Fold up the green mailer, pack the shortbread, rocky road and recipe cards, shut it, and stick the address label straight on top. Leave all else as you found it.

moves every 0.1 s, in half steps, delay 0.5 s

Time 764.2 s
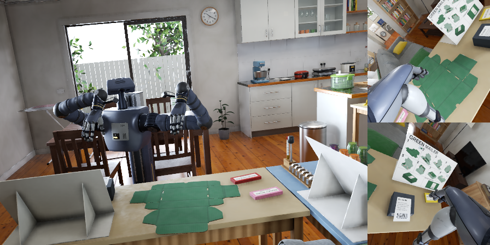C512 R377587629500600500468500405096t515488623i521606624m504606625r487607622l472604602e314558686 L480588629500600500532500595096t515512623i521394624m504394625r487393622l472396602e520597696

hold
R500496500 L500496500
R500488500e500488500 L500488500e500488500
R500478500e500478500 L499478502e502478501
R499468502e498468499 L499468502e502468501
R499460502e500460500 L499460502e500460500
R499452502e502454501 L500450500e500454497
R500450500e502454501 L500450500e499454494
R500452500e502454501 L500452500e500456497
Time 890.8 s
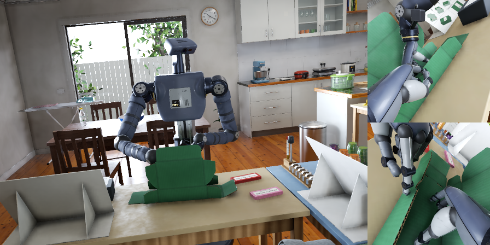C512 R477659593501600498599499489065t513491624i514597626m507545563r490543556l478542551e402607653 L487651624487596477549527583000t532422595i523397624m506460564r490463559l478462555e561623711

L598476464500522500500
L597478459500524500500
L595478458503524500500
L595480455503524500500
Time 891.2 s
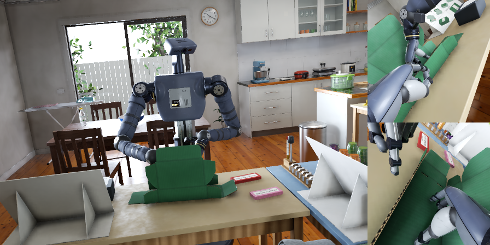C512 R477659593501600498599499489065t513491624i514597626m507545563r490543556l478542551e403607653 L496649632487596477550527582000t532422595i528391622m506460564r490463559l478462555e571618719

L587486446500522500500
L578494437497518500500
L563508422496512499500
L547524407496506499500
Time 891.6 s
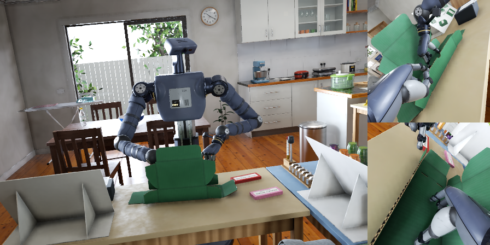C512 R477659593501600498599499489065t513491624i514597626m507545563r490543556l478542551e402607653 L517643627483596479563527573000t532422595i528390621m506460564r490463559l478462555e602602706

L533532401494504501500
L529532400493504499500
L528534402491504498500
L525538402491504498500
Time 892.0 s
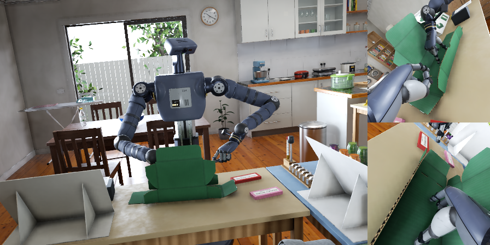C512 R477659593501600498599498489065t513491624i514597626m507545563r490543556l478542551e402607653 L536639616480596481574527561000t532422595i528390621m506460564r490463559l478462555e621575688

L513550410488502498500
L501560422486498499500
L496544451488498498500
L497518482
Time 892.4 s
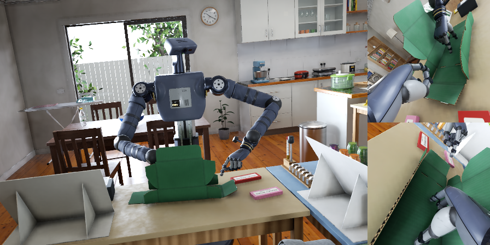C512 R477659593501600498599499489065t513491624i514597626m507545563r490543556l478542551e402607653 L546645593480595477577530556000t532422595i528390621m506460564r490463559l478462555e616581675

hold
hold
hold
hold
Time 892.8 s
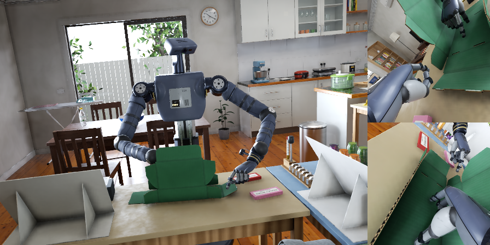C512 R477659593501600498599498489065t513491624i514597626m507545563r490543556l478542551e402607653 L548655577480593470578534553000t532422595i528390621m506460564r490463559l478462555e607592670

Le493510505
L499504494e484524513
Le475536518
Le468540521
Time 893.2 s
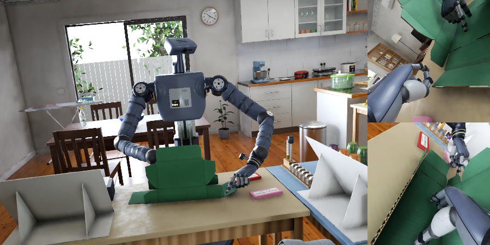C512 R477659593501600498599498489065t513491624i514597626m507545563r490543556l478542551e402607653 L548656575481593467578535553000t532422595i528390621m506460564r490463559l478462555e605595669

Le465542521
Le462542518
Le456540516
Le452540515
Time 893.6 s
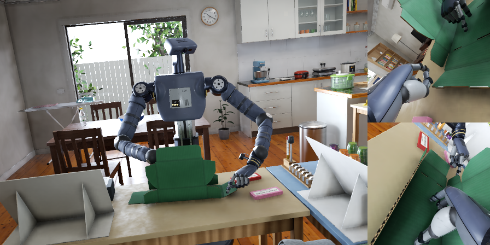C512 R477659593501600498599498489065t513491624i514597626m507545563r490543556l478542551e402607653 L547656574481593467578535552000t532422595i528390621m506460564r490463559l478462555e602599672

Le450538511
hold
Le489508501
hold
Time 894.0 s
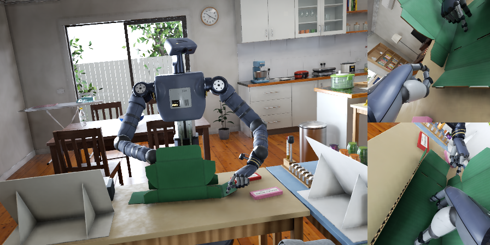C512 R477659593501600498599499489065t513491624i514597626m507545563r490543556l478542551e402607653 L548656574481593467578535553000t532422595i528390621m506460564r490463559l478462555e593608676

hold
hold
L472508493
L447510496
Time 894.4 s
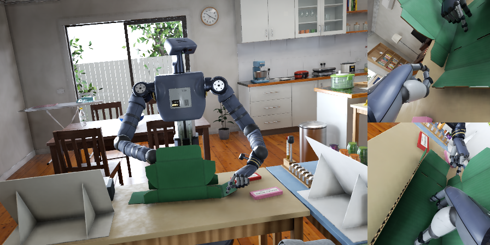C512 R477659593501600498599498489065t513491624i514597626m507545563r490543556l478542551e402607653 L548656575481593467578535553000t532422595i528390621m506460564r490463559l478462555e587613677

L452510512
L471506533502502501500
L484504552511506506500i501500500
L487500558518506512500
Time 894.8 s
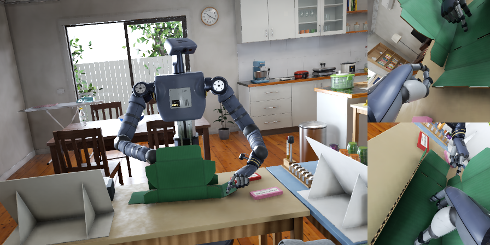C512 R477659593501600498599499489065t513491624i514597626m507545563r490543556l478542551e402607653 L545657574481593467578535553000t532422595i528390621m506460564r490463559l478462555e585614677

L472496557520500511500
L455496553516494503500
L436496541511488496500
L424496524509482495500e454526525
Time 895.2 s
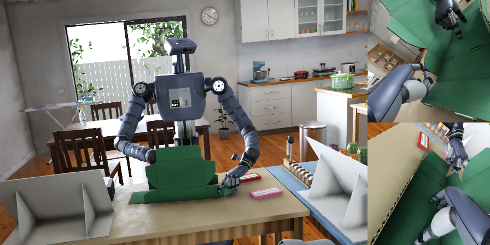C512 R477659593501600498599498489065t513491624i514597626m507545563r490543556l478542551e402607653 L538658582479593471578534552000t532422595i528390621m506460564r490463559l478462555e585615682

L424498506507476495500e427536518
L429500492507470495500i502499500
L443500485507468495500
L458502482504466495500i501498500
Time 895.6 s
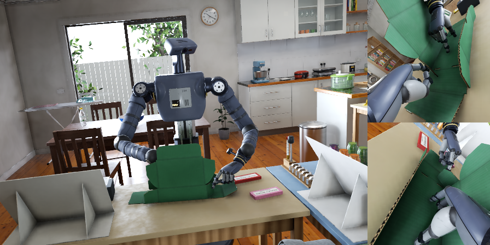C512 R477659593501600498599499489065t513491624i514597626m507545563r490543556l478542551e402607653 L529656594477595480574530560000t532422595i528391621m506460564r490463559l478462555e585616690

L465504480504466495500e418518506
L472502480505468497500e442510499
L501498506504480498500e502500510
L529496531e552490528
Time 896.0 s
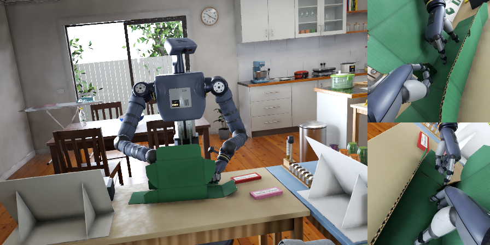C512 R477659593501600498599498489065t513491624i514597626m507545563r490543556l478542551e402607653 L515656595483597481563525574000t532422595i529391622m506460564r490463559l478462555e572622693

L542498531499510502500i499500499
L540500514496524502500i499500499
L534504499495530503500
L529504490496534505500
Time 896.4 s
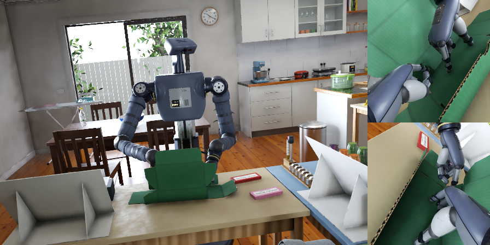C512 R477659593501600498599498489065t513491624i514597626m507545563r490543556l478542551e402607653 L509655593490598481544521587000t532422595i530390622m506460564r490463559l478462555e555626694

L528504484496534505500
L531502484496532505500
L538500484497524503500
L545498482499516502500
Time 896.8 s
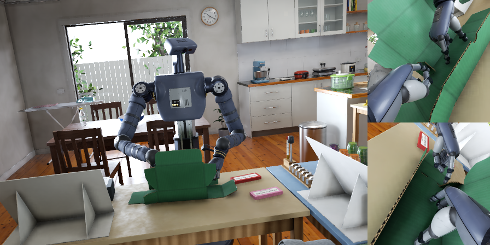C512 R477659593501600498599498489065t512491624i514597626m507545563r490543556l478542551e402607653 L517654599488597480553524582000t532422595i529390621m506460564r490463559l478462555e570623698

L550498476
L552498470
L532500479
L509502489
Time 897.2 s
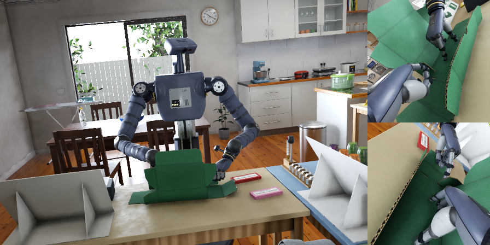C512 R477659593501600498599499489065t513491624i514597626m507545563r490543556l478542551e402607653 L525654596480596480571528565000t532422595i529390621m506460564r490463559l478462555e592611688

hold
hold
L500504497
hold
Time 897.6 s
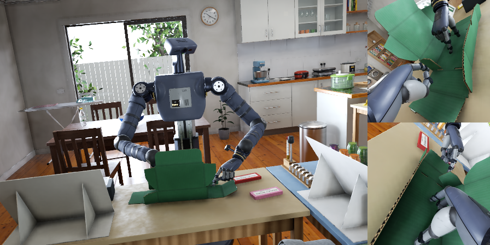C512 R477659593501600498599499489065t513491624i514597626m507545563r490543556l478542551e402607653 L534653592478596481573529562000t532422595i529390621m506460564r490463559l478462555e598606684

L500504497
L500504497
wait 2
L500504490512494510500
L499506482523488519500
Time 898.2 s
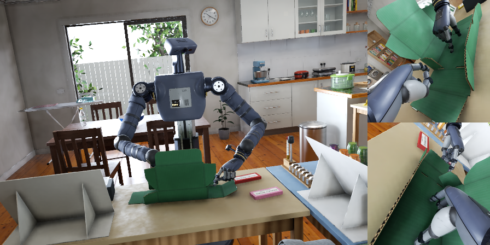C512 R477659593501600498599499489065t513491624i514597626m507545563r490543556l478542551e402607653 L534653592479596481573529562000t532422595i529390621m506460564r490463559l478462555e598606684

L499506476527486521500
L498506478527486521500
L499504479528486520500
L499504479526486518500
L491506480524484522500
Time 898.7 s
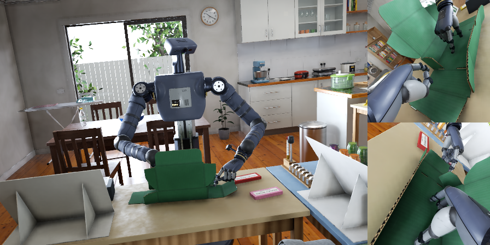C512 R477659593501600498599499489065t513491624i514597626m507545563r490543556l478542551e402607653 L534654591472595488568528568000t532422595i529390621m506460564r490463559l478462555e597607683

L484508482522484523500
L478508482521484525500
L474510482520484526500
L471510482520484526500
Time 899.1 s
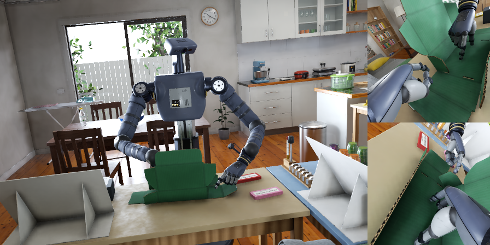C512 R477659593501600498599499489065t513491624i514597626m507545563r490543556l478542551e402607653 L533654588460592502558524578000t532422595i529390621m506460564r490463559l478462555e595608679

L467510484518486525500
L458508489512490517500
L450504496507494508500
L465500508
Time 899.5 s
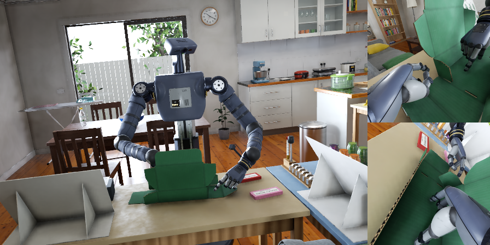C512 R477659593501600498599498489065t513491624i514597626m507545563r490543556l478542551e402607653 L528655585441580511542518589000t532422595i529390621m506460564r490463559l478462555e588612675

L488496518
L500494523i500501501
L504496521
L511502499
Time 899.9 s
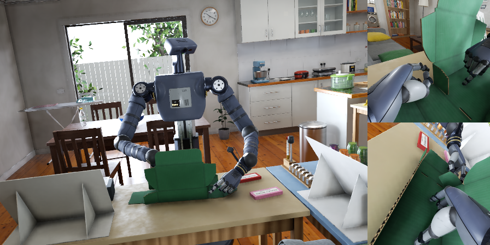C512 R477659593501600498599498489065t513491624i514597626m507545563r490543556l478542551e402607653 L518655584430570513532514594000t532422595i529390621m506460564r490463559l478462555e582615674

L522508476500502500500
L542502480495506493500
L558494498490510487500
L558486511485514480500
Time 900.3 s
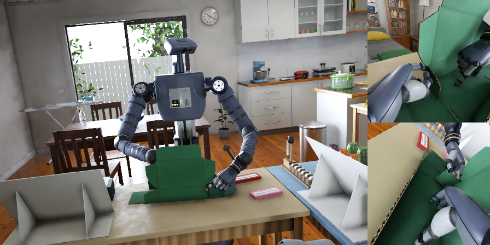C512 R477659593501600498599498489065t513491624i514597626m507545563r490543556l478542551e402607653 L517654589430570513532514594000t532422595i529389621m506460564r490463559l478462555e584615679

L547482515483518476500
L540482517482520475500
L540480517482518475500
L537480522482518475500
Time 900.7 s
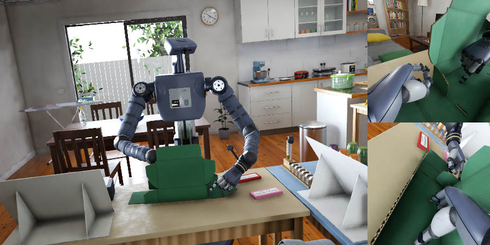C512 R477659593501600498599499489065t513491624i514597626m507545563r490543556l478542551e402607653 L526653587434574513536517592000t532422595i529390622m506460564r490463559l478462555e588613677

L530478529480518477500
L518478538479518478500
L509478546475516480500
L507476549475516480500
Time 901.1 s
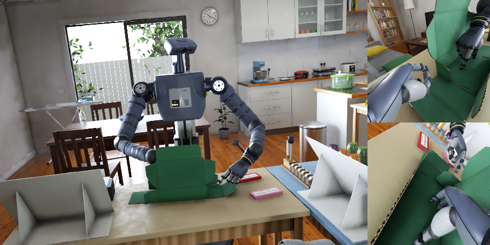C512 R477659593501600498599499489065t513491624i514597626m507545563r490543556l478542551e402607653 L536649591451587509552521583000t532422595i529390622m506460564r490463559l478462555e597607680

L505478555477516481500
L497484562480516484500e527464555
L489492571484516487500e521466557
L480504579491512492500
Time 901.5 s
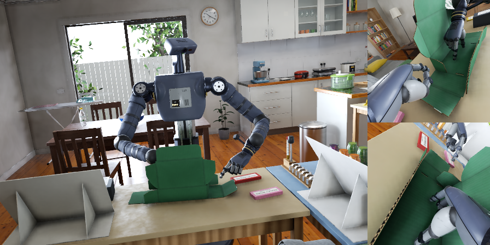C512 R477659593501600498599498489065t513491624i514597626m507545563r490543556l478542551e402607653 L541644599465594500565524573000t532422595i529390622m506460564r490463559l478462555e603601686

L474512577497510497500
L481510546502506501500
hold
L499504494
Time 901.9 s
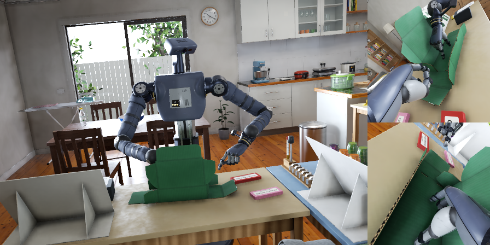C512 R477659593501600498599498489065t513491624i514597626m507545563r490543556l478542551e402607653 L542640612478596486576526559000t532422595i529390622m506460564r490463559l478462555e611593697

hold
hold
hold
hold
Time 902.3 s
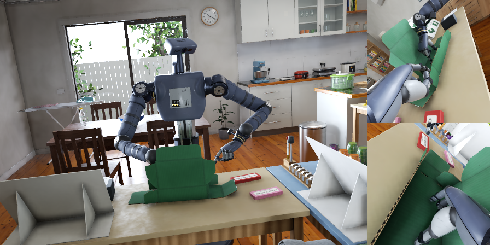C512 R477659593501600498599499489065t512491624i514597626m507545563r490543556l478542551e403607653 L538641626479596484580526554000t532422595i529390622m506460564r490463559l478462555e613587708

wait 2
L499530494
L498558493
L498568493
L499564489
L505544465501504498500
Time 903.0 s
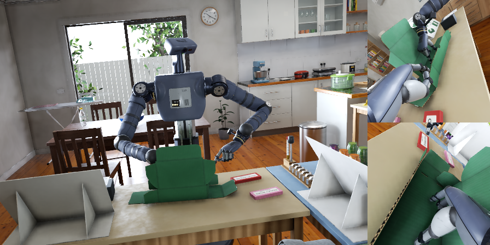C512 R477659593501600498599499489065t513491624i514597626m507545563r490543556l478542551e402607653 L538641626478596485580526554000t532422595i529390622m506460564r490463559l478462555e613587708

L509522438501508498500
L501506422503514497500
L485496416502522494500
L466492421502526494500i499499499
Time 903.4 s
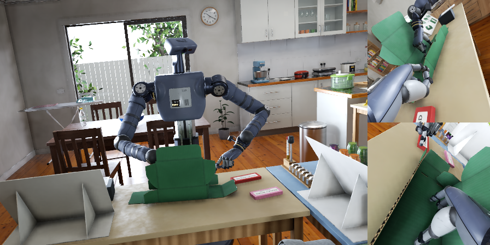C512 R477659593501600498599498489065t513491624i514597626m507545563r490543556l478542551e402607653 L538653625478596485580526554000t532422595i529390622m506460564r490463559l478462555e610592708

L450492434503526493500
L438496456503526493500i499497499
L433498475504526495500
L434500499508526496500
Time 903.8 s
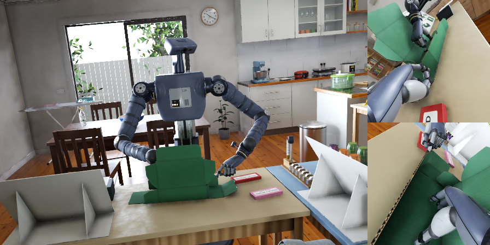C512 R477659593501600498599499489065t513491624i514597626m507545563r490543556l478542551e402607653 L538656610479597489586524545000t532422595i529392622m506460564r490463559l478462555e605600692

L441502517511524496500i500498499
L456504526511516496500
L476504527511506499500i501498499
L504500495508502499500
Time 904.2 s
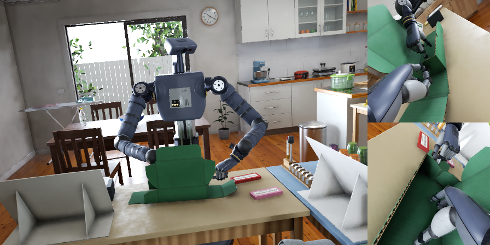C512 R477659593501600498599499489065t513491624i514597626m507545563r490543556l478542551e402607653 L527655601482598494594519529000t532422595i528391622m506460564r490463559l478462555e598604678

L530496463503500500500
L541496458495490503500i501500500
L544498474489480504500
L545496492488480503500i500501501
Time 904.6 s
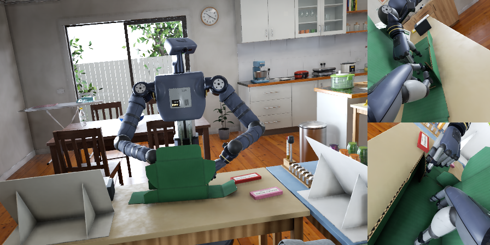C512 R477659593501600498599499489065t513491624i514597626m507545563r490543556l478542551e402607653 L515655607485599504598514516000t532422595i528390621m506460564r490463559l478462555e592607669

L544492499490482502500i500501501
L537480502495490503500
L530464501i500501500
L520448501
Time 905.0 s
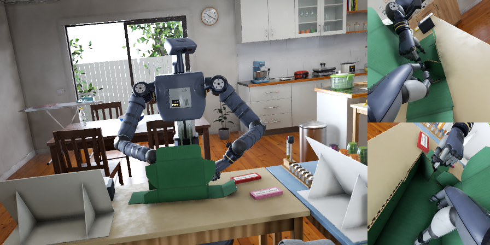C512 R477659593501600498599499489065t513491624i514597626m507545563r490543556l478542551e402607653 L523654601483599500596516522000t532422595i529389621m506460564r490463559l478462555e594605670

L510442500501500498500
L504464498
hold
L499502494
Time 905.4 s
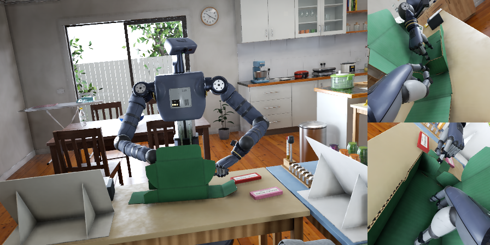C512 R477659593501600498599498489065t513491624i514597626m507545563r490543556l478542551e402607653 L531650601481598494594520529000t532422595i529390622m506460564r490463559l478462555e600603676

hold
L499504502500498500500e498506509
L487504536500486500500
L475504572502474501500
